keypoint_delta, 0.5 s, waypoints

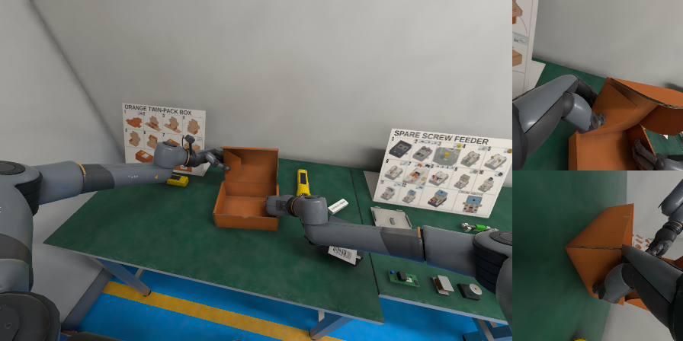R 81 608 448, 12 74 67, -99 7 10, 4, tips 13 38 121, 25 58 124, 6 59 123, -14 59 120. L -109 490 554, 84 51 -19, -6 -25 -97, 9, tips 17 -33 123, 25 -59 124, 6 -59 124, -14 -62 120. Base. Head 9 43. Camera 1444, 0 68 73, 100 0 0

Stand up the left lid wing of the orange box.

R503509500497501500506500499t504514495i500492497m500498499r500499500 L462493473497501480501507537t500516501i501486501m500486501r499488501 B500500500 E501500
